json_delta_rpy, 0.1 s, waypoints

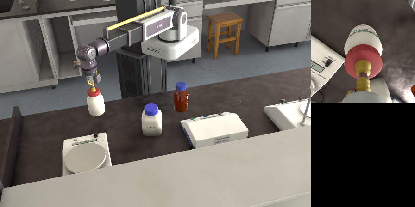R 68 -689 1032, 0 0 -100, -27 96 0, 0. Camera 1039 -1507 1837, -49 65 -59, 82 58 -4

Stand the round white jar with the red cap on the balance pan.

{"arm": {"position": {"x": 24.0, "y": -31.6, "z": 41.0}, "rotation": {"roll": 0.0, "pitch": 0.0, "yaw": 5.8}}}
